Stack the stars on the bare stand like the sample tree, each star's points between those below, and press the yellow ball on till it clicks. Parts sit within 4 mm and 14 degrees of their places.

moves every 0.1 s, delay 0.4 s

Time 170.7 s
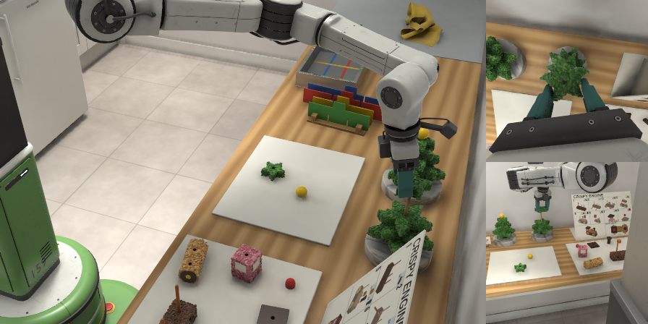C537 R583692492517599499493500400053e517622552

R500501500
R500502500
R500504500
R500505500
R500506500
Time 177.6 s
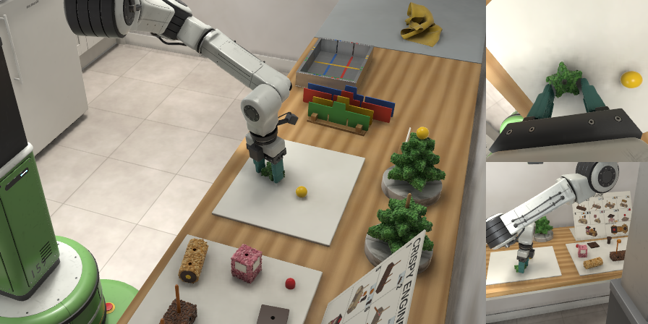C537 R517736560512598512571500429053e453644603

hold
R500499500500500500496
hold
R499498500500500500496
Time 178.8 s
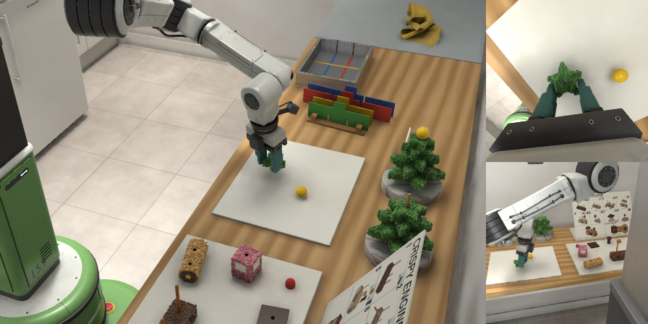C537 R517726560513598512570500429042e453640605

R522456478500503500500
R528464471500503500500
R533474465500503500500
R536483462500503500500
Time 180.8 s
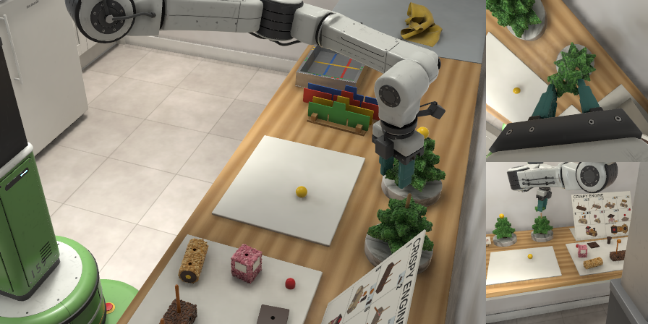C537 R580689493513599510554501416041e518622552

hold
hold
R499500500
R499501499
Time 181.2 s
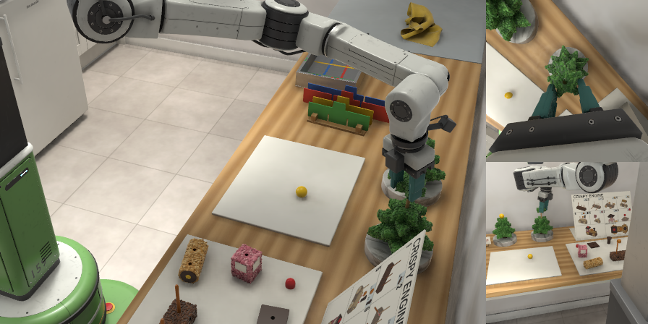C537 R584693490514599509554500416041e520623544

R499504499
R499506500
R500507500
R500506500
R499504500
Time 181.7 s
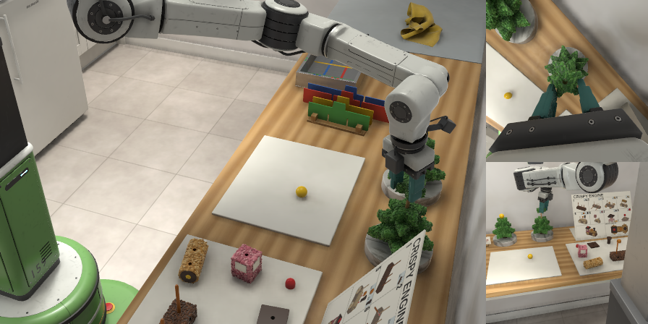C537 R584694489514599509554500416041e519624544

hold
R500500500
hold
hold
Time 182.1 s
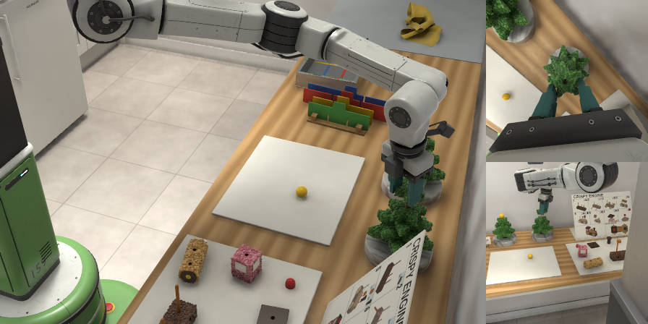C537 R584697489514599510554501416041e519625543

R500504500
R500508500
R500512500
R500512500
R499511500
R499508500
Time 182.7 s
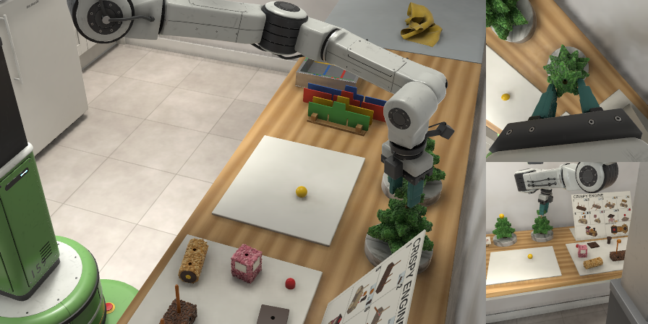C537 R584698489514599510554500416041e519626543

hold
hold
hold
R500499500500500500512
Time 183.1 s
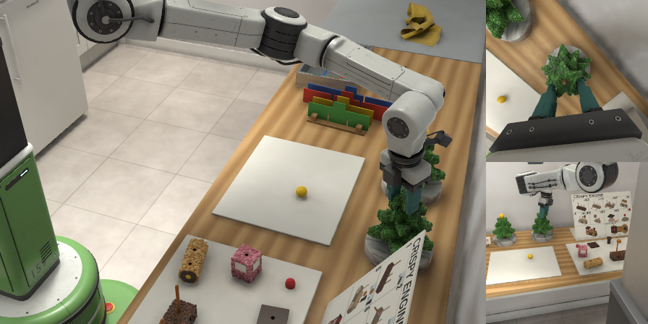C537 R584703489514599510554500416041e519629542

hold
hold
hold
hold
R500500500
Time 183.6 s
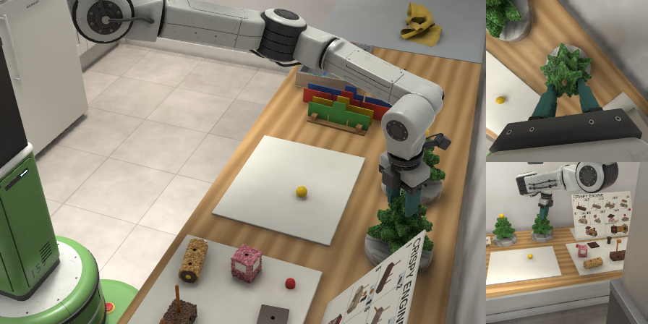C537 R583704489514599510554500416041e519629542

R500495500
R499486500
R495475505e500485513
R488465512e497480525
R479467521e492484535
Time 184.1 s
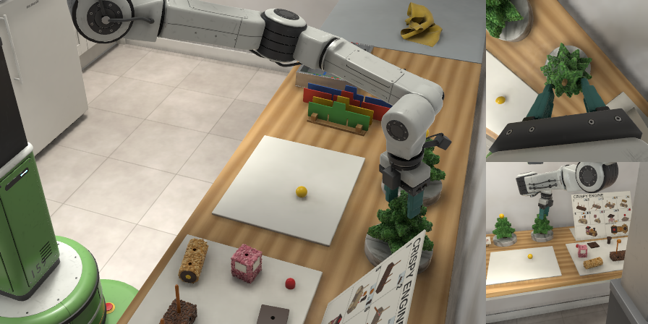C537 R584703489514599510554500416053e519629542

R468478530e484490546
R462489537
R460496539500501500500
R460500539
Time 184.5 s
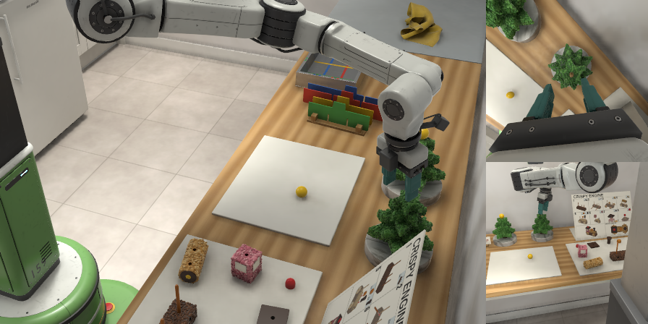C537 R580692493515598509554500416053e518624548

R459501539
R459503539e466500542
R460507539e464500539
R462515537500501501500e462505535
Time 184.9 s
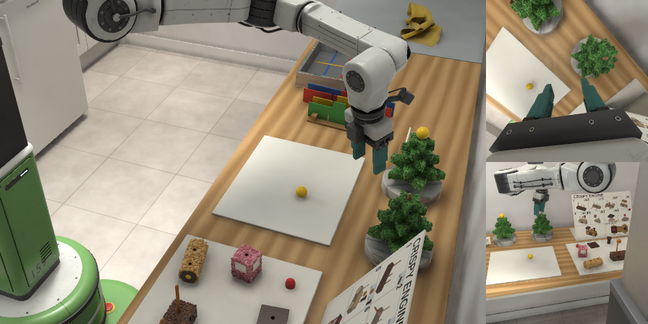C537 R565688508516598509553500415053e510621568

R464524535e462510529
R469533529
R476542523
R483547516
